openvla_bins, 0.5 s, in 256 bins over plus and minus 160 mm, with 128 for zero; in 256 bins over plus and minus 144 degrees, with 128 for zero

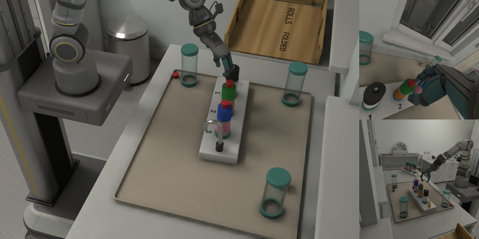R 123 -149 1254, 14 64 76, 49 62 -61, 29, tips 13 18 105, 20 60 105, 6 60 106. Base. Camera 969, 0 -71 -70

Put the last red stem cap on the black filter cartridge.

81 73 164 127 140 148 95 128 128 128 128 128 128 128 128 128 128 128 128
